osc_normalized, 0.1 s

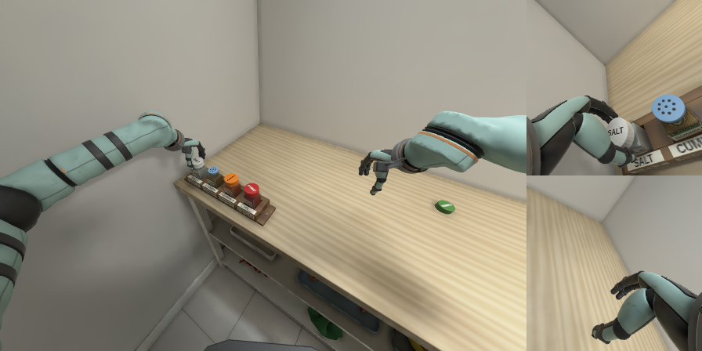R 494 -237 177, 0 0 -100, 100 0 0, 56, tips 13 5 104, 18 73 105, 3 73 105. L 643 280 101, 0 0 -100, -98 20 0, 54, tips 12 -6 104, 18 -72 105, 4 -72 106. Base. Camera 160 6 493, 73 5 -68, 6 -100 -1

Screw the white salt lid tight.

[0.000, 0.000, 0.000, 0.000, 0.000, 0.000, -0.38, 0.000, 0.000, 0.000, 0.000, 0.000, 0.000, 0.000, 0.000, 0.000, 0.006, 0.002, 0.000, -0.002, 0.000, 0.312, -0.34, 0.000, 0.000, 0.000, 0.000, 0.000, 0.000, 0.000, 0.000, 0.000, 0.000, 0.000, 0.000]
